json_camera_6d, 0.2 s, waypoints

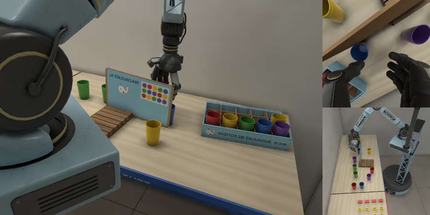R 23 -73 1066, -7 86 50, -50 -46 73, 64, tips 0 -45 176, 30 42 178, 0 42 178, -30 42 178. Base. Camera 584, 5 -87 -49
{"arm": {"position": [0.023, -0.073, 1.066], "rotation": [-0.863, 0.199, -0.464, -0.500, -0.464, 0.731], "gripper": 0.064, "thumb": [0.000, -0.045, 0.176], "index": [0.030, 0.042, 0.178], "middle": [0.000, 0.042, 0.178], "ring": [-0.030, 0.042, 0.178]}, "base": [0.000, 0.000, 0.000]}

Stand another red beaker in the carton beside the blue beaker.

{"arm": {"position": [-0.028, -0.090, 1.088], "rotation": [-0.861, 0.200, -0.468, -0.504, -0.465, 0.728], "gripper": 0.066, "thumb": [0.000, -0.045, 0.176], "index": [0.030, 0.043, 0.178], "middle": [0.000, 0.043, 0.178], "ring": [-0.030, 0.043, 0.178]}, "base": [0.000, 0.000, 0.000]}
